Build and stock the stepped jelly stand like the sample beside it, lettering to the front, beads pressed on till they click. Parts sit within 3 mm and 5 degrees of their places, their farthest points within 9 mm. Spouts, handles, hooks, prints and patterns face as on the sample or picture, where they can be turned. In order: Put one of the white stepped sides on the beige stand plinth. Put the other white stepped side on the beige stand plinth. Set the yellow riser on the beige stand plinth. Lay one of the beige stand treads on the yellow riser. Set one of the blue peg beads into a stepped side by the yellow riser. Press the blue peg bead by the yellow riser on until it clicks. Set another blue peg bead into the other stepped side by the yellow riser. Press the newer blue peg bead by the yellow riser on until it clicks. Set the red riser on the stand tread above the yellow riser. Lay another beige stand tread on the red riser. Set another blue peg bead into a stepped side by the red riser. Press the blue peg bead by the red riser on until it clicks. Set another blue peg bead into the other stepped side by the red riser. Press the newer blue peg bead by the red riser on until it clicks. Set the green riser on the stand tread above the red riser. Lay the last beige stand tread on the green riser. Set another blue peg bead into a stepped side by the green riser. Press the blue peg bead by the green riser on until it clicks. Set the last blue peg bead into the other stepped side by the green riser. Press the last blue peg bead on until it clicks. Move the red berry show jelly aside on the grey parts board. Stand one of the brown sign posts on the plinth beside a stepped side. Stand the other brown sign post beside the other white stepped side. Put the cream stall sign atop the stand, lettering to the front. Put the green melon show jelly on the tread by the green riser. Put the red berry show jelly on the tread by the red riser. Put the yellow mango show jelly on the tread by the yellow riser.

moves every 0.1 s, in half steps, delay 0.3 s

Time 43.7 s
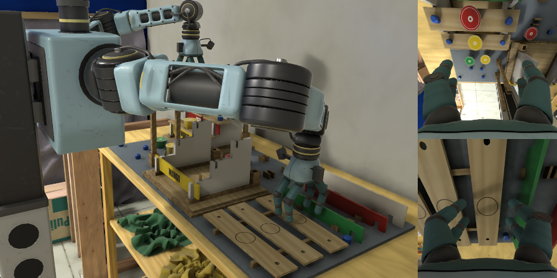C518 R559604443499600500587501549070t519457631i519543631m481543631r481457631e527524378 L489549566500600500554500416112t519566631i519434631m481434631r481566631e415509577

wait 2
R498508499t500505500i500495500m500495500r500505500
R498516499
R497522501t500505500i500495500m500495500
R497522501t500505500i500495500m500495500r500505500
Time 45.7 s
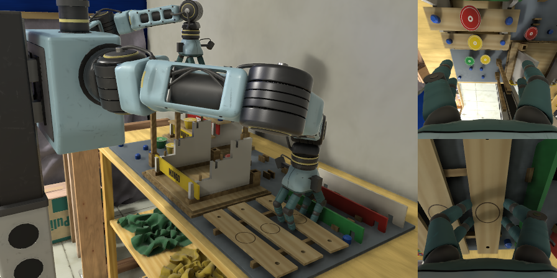C518 R559608443499600500587501549048t518469631i519533631m481533631r481468631e527525379 L489549566500600500554500416112t519566631i519434631m481434631r481566631e415509577

R487384501
R480372502
R467370505500498500500e488470486
R455374509e491468492
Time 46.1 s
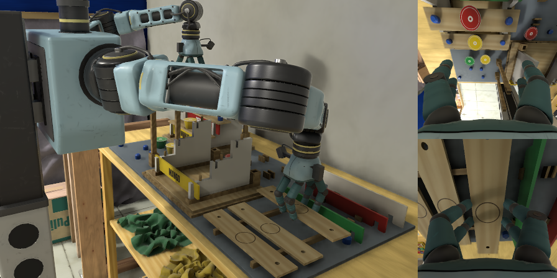C518 R559597443500600500587500549048t518469631i519533631m481533631r481468631e525522376 L489549566500600500554500416112t519566631i519434631m481434631r481566631e415509577

R436392512
R418414513497498501500
R398446515
R385474520
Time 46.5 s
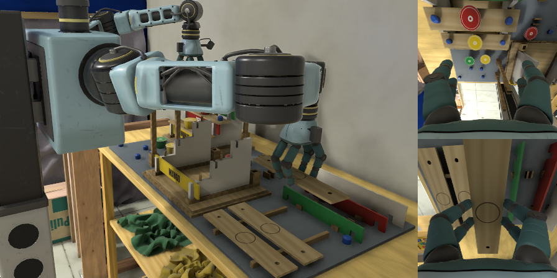C518 R553576444500600501587499550048t518469631i519533631m481533631r481468631e523518373 L489549566500600500555500416112t519566631i519434631m481434631r481566631e415509577

R374498529499498502500
R371512536
R372520550e526474546
R376522560501498503500
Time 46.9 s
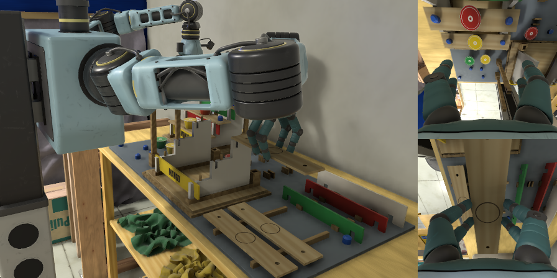C518 R536567447501600500586500551048t518469631i519533631m481533631r481468631e522516372 L489549566500600500554500416112t519566631i519434631m481434631r481566631e415509577

R386522573
R392522584501498503500
R401522594501498503500
R408524602e528470653
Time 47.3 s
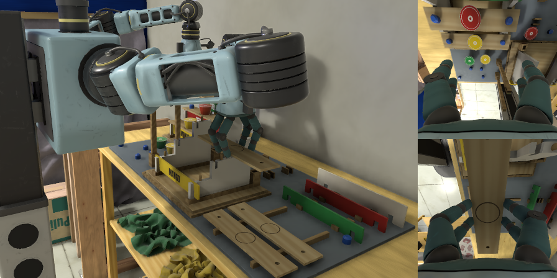C518 R516570456501600500586500552048t518469631i519533631m481533631r481468631e527511383 L489549566500600500555500416112t519566631i519434631m481434631r481566631e415509577

R416530605e514480656
R422540601502498501500e502492653
R432556588e495512633
R444566570504498502500e494528606
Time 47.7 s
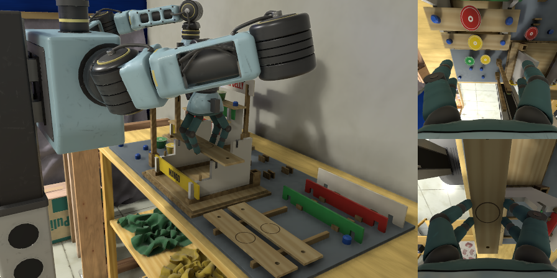C518 R500574472500600499585500553048t518469631i519533631m481533631r481468631e533506408 L489549566500600500555500416112t519566631i519434631m481434631r481566631e415508577

R464566543e493530571
R480552522
R493534506
hold
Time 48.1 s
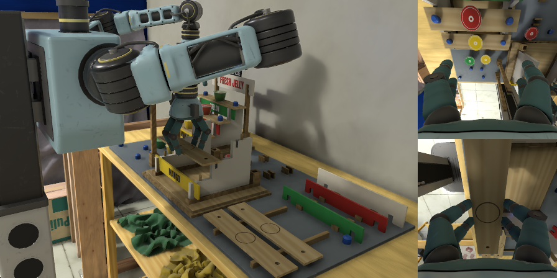C518 R489583486500600499585500553048t518469631i519533631m481533631r481468631e532508428 L489549566500600500555500416112t519566631i519434631m481434631r481566631e415508577

R499504497
hold
hold
hold
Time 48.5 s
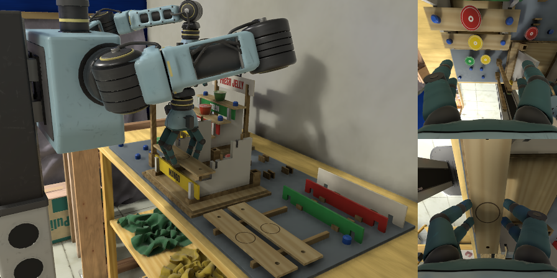C518 R487589488500600500584500554048t518469631i519533631m481533631r481468631e532510430 L489549566500600500554500416112t519566631i519434631m481434631r481566631e415508577

hold
R499504497501498498500
R497508497502498496500
R497512497
R496512498
R498516499
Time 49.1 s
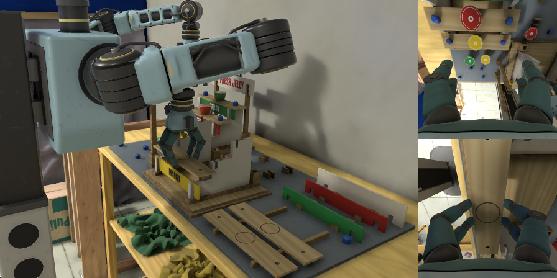C518 R487589488501600500584499554048t518469631i519533631m481533631r481468631e532510431 L489549566500600500555500416112t519566631i519434631m481434631r481566631e415509577

R499518497
R499522497
R499520497
R499514497
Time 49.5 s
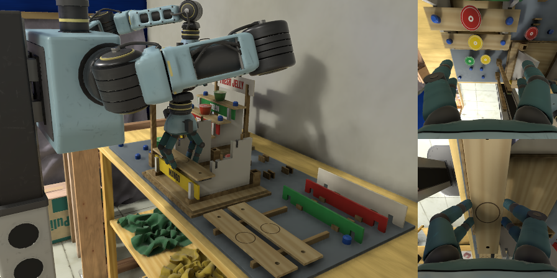C518 R487592488501600501584499554048t518469631i519533631m481533631r481468631e532512432 L489549566500600500555500416112t519566631i519434631m481434631r481566631e415508577

R499506497
hold
hold
Rt500506499i500489498m500489498r500510498
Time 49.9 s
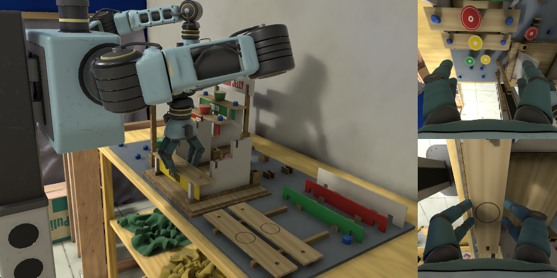C518 R487595488501600501584499554048t518469631i519533631m481533631r481468631e532513432 L489549566500600500554500416112t519566631i519434631m481434631r481566631e415508577

R499498497t500499500i500499500m500501500r500501500
Rt500498500i500502500m500502500r500498500
R499496497t500496500i500504500m500504500r500496500
R499490497t500492500i500508500m500507500r500492500
R499482497t500492500i500508500m500507500r500492500
R499478497t500495500i500505500m500505500r500494500
R498478499i500501500m500502500
R500484500r500499500
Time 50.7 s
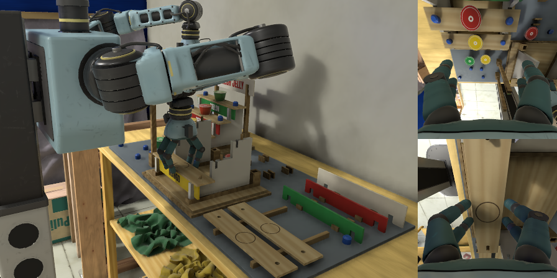C518 R487594488501600501584499554060t518462631i519538631m481538631r481463631e532512432 L489549566500600500555500416112t519566631i519434631m481434631r481566631e415508577

hold
hold
R499500497
hold
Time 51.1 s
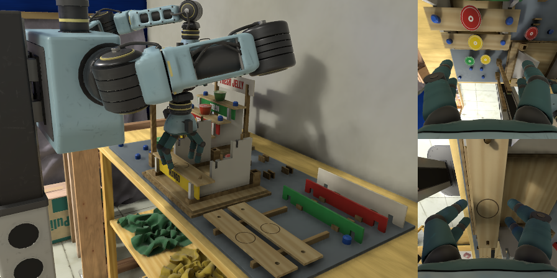C518 R487591488501600501584498554066t518459631i519541631m481541631r481459631e532511431 L489549566500600500555500416112t519566631i519434631m481434631r481566631e415509577

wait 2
R503488499t500513500i500488500m500488500r500512500
R507478503502500501500
R527472514t500512500i500488500m500488500r500512500
R549478528t500502500i500496500m500496500r500504500
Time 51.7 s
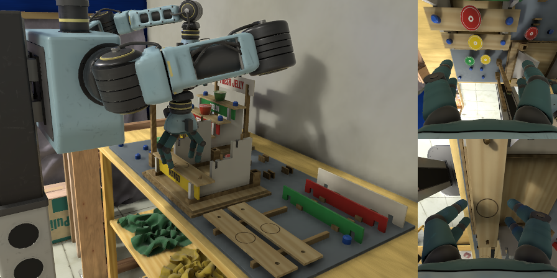C518 R487590488501600501584499554062t518461631i519540631m481540631r481460631e532511431 L489549566500600500555500416112t519566631i519434631m481434631r481566631e415509577

R577492544502500501500t500506499i500490498m500490498r500510498
R595504558503500503500t500502500i500497500m500497500r500503500
R606516563505500504500t500507499i500490498m500490498r500510498e504520502
R609522564t500502500i500497500m500497500r500503500
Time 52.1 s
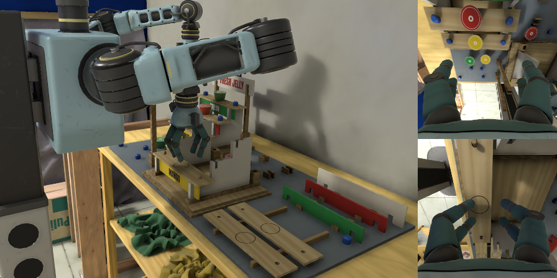C518 R494587493501600502584499554041t518472631i519529631m481529631r481471631e532511429 L489549566500600500555500416112t519566631i519434631m481434631r481566631e415509577

R609528564506502502500t500499501i500501501m500501501r500499501
R608530564506502502500t500497501
R608534564506500502500
R606538563506500501500i500502500m500502500r500498500
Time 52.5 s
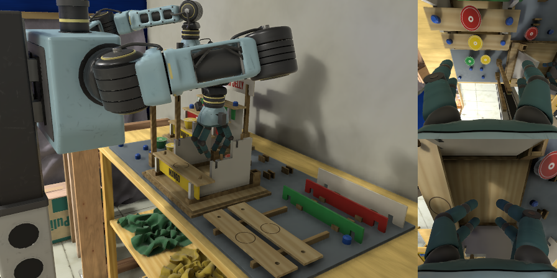C518 R513590504498600503584500554030t518476630i519523630m481523630r481477630e532515431 L489549566500600500555500416112t519566631i519434631m481434631r481566631e415509577

R597546557506500501500
R582550548
R556548533
R531540518503500499500
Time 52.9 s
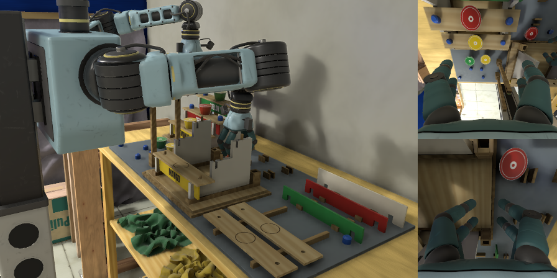C518 R531596515495600505584501554035t518474631i519526631m481526631r481474631e531522437 L489549566500600500555500416112t519566631i519434631m481434631r481566631e415509577

R513526506
hold
hold
hold
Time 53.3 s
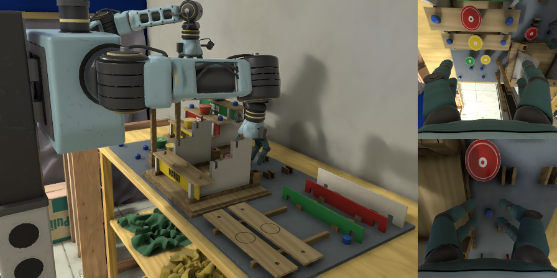C518 R538604520495600506584501554036t518474631i519526631m481526631r481474631e529528443 L489549566500600500555500416112t519566631i519434631m481434631r481566631e415509577

hold
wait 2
R496510498t500505500i500495500m500495500r500505500
R496520498
R496528498t500505500
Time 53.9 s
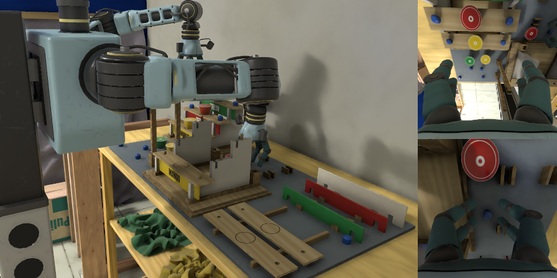C518 R538604520495600507584500554036t518474631i519526631m481526631r481474631e529529443 L489549566500600500555500416112t519566631i519434631m481434631r481566631e415509577

R499528497t500505500i500495500m500495500r500505500
R499520497t500505500i500495500m500495500r500505500
Rt500505500i500495500
Rt500505500i500495500m500495500r500505500
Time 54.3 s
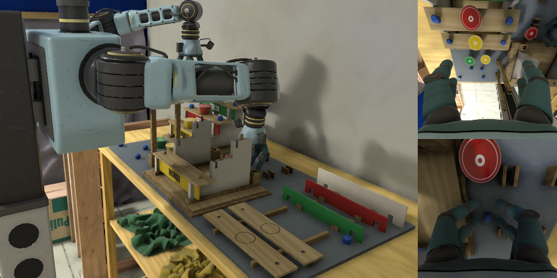C518 R538608520495600507584501554025t518480631i519521631m481521631r481479631e528531443 L489549566500600500555500416112t519566631i519434631m481434631r481566631e415509577

Rt500505500i500495500m500495500r500505500
Rt500505500i500495500m500495500
Rt500505500i500495500m500501500r500499500
Rt500505500i500495500m500501500r500499500
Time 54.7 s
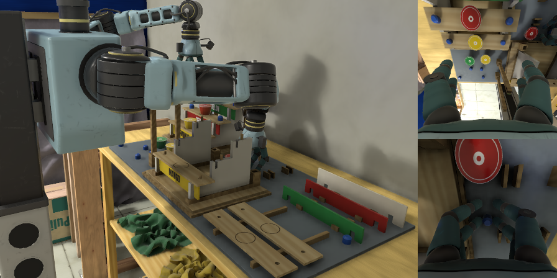C518 R538610520495600507584500554013t518486631i519515631m481516631r481483631e528531444 L489549566500600500554500416112t519566631i519434631m481434631r481566631e415509577

Rt500505500i500495500
Rt500505500i500495500
Rt500504500i500495500
Rt500501499i500499499m500498499r500502499
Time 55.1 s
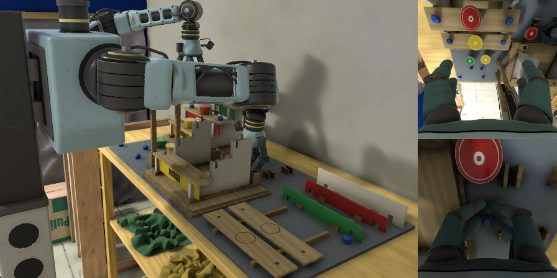C518 R538610520495600507584500554002t518492631i519510631m481517632r481483631e528531444 L489549566500600500555500416112t519566631i519434631m481434631r481566631e415509577

Rt500503498i500495497m500492497r500508497
Ri500496498m500494498r500506498
Rt500506497i500491496m500489496r500511496
Rt500502499i500496499m500495499r500505499
R499496497
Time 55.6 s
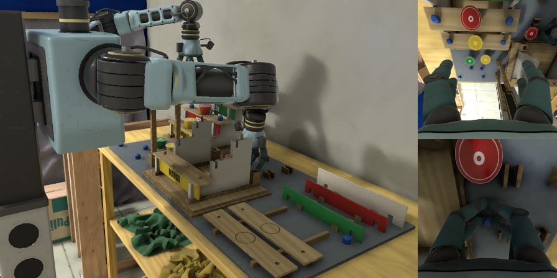C518 R538610520495600507584500554000t518494631i519507630m481516631r481484631e528531444 L489549566500600500555500416112t519566631i519434631m481434631r481566631e415509577

R499484497
R498468495500496500500
R484444487501488498500m500495498
R467426475501478498500
R440422457500466500500
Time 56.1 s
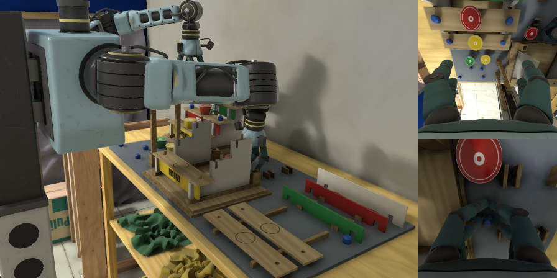C518 R538608520495600507584500554000t518494630i519507631m481516631r481484631e528530443 L489549566500600500555500416112t519566631i519434631m481434631r481566631e415509577

R421426440498456499500i500497498e519444445
R406440431498448499500
R396450429497442501500
R386458436497438501500
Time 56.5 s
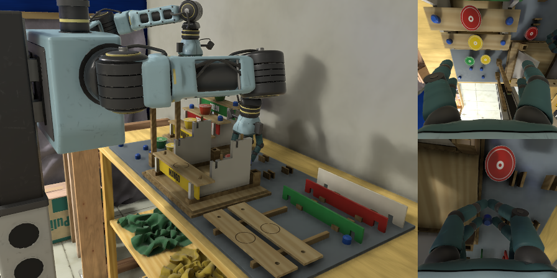C518 R530595514495600507574499568000t518494630i519507631m481516631r481484631e532522436 L489549566500600500555500416112t519566631i519434631m481434631r481566631e415509577

R381460447497436501500
R376460464497434501500
R373458482497434501500
R370460503497436503500
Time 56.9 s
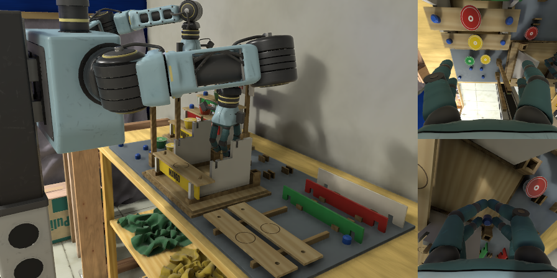C518 R512587503494600504546499589000t518494630i519507630m481516631r481484631e533516428 L489549566500600500555500416112t519566631i519434631m481434631r481566631e415508577

R371464516497438503500e470482574
R374472529498444504500e461486586
R380486531500450504500
R399508528500460504500
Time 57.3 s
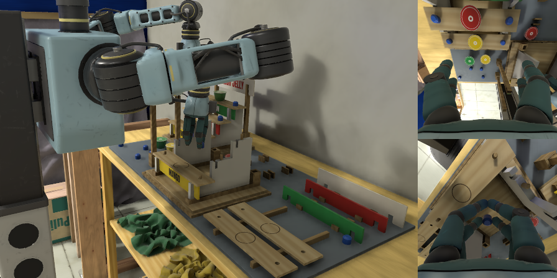C518 R490581502493600501510500600000t518494630i519507630m481516631r481484631e530513436 L489549566500600500555500416112t519566631i519434631m481434631r481566631e415508577

R421532521501470503500
R451542512501480503500
R477542503502488501500
R492528499
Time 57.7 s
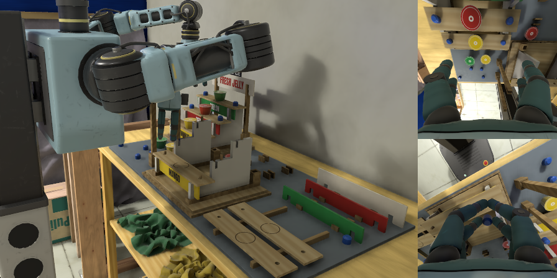C518 R472581508492600498484501599000t518494630i519507630m481516631r481484631e523513450 L489549566500600500554500416112t519566631i519434631m481434631r481566631e415509577

hold
hold
hold
hold
